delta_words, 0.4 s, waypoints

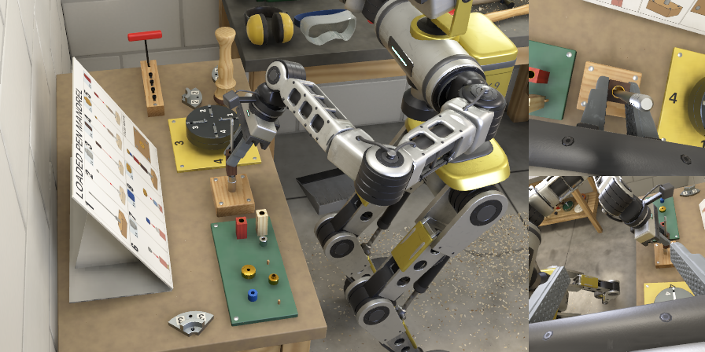R -19 755 1430, 37 54 -76, -92 11 -37, 110. L -38 1022 1209, -49 87 -10, -20 0 98, 19. Base. Camera 1146, 2 66 75, 100 -3 0

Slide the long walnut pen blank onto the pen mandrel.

R right 0 L right 1 down 5 close 19 B500500500
